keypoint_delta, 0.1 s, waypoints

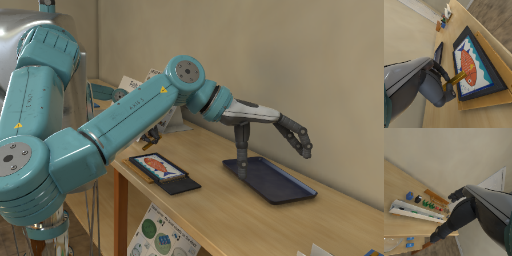R 162 239 600, 41 91 -9, 91 -40 10, 96, tips 15 -12 123, 21 106 124, 4 106 125. L -126 494 1357, 29 94 19, -81 13 57, 2, tips 17 -34 106, 19 -58 108, 7 -45 63. Base. Camera 572, 2 29 96, 100 -7 0

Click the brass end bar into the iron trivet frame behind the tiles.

R500501501t500500500i500500500 L556498412502504474491505474t502492497i500507496m500500500 B500499500
